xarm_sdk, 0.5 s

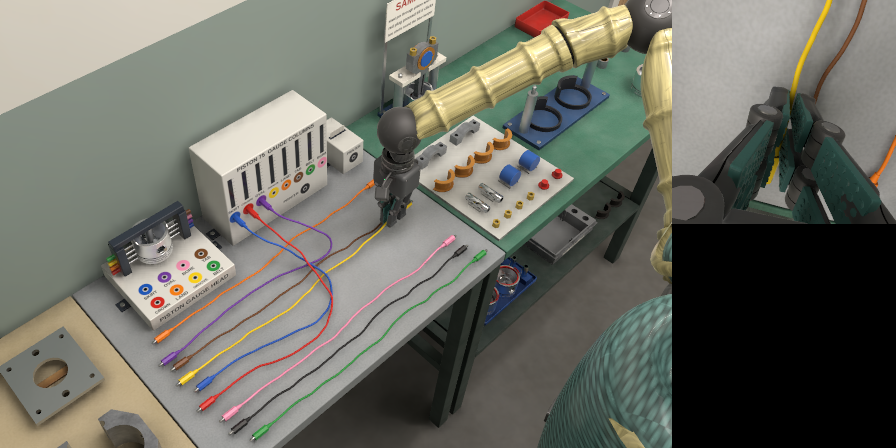R 675 -216 53, 0 -1 -100, 100 -9 0, 5. Camera 131 654 1174, 41 -52 -75, -78 -63 0
arm.set_servo_cartesian([674.8, -216.0, 52.9, 179.9, 0.5, 85.0])
arm.set_gripper_position(41)

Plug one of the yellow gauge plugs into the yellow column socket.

arm.set_servo_cartesian([722.1, -149.1, 137.7, 180.2, 0.3, 131.5])
arm.set_gripper_position(0)
